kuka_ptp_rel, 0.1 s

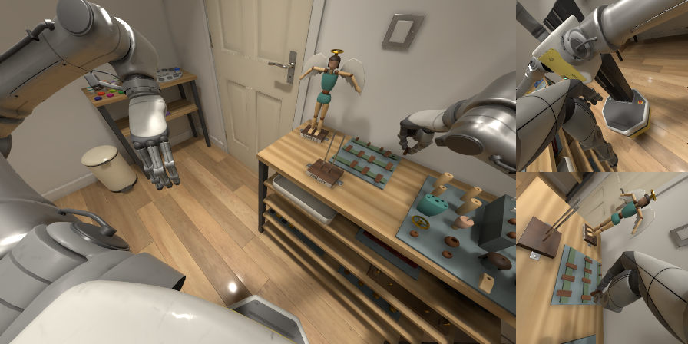R joints 61 57 -44 117 54 -81 19, 687 -211 180, 25 -28 -93, 76 65 1, 0, tips 17 40 134, 18 61 135, 7 49 68, -12 46 60. L joints 15 92 19 131 153 -105 -72, 306 363 218, 0 0 -100, 71 71 0, 104, tips 9 10 133, 25 -112 135, 6 -113 135, -11 -113 131. Torso joints 582. Base. Head 24 46. Camera 128 35 501, 63 28 -72, 41 -91 0

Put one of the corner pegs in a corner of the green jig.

R: PTP_REL {A1 -2.48, A2 3.94, A3 2.50, A4 1.37, A5 3.22, A6 2.08, A7 -3.10}
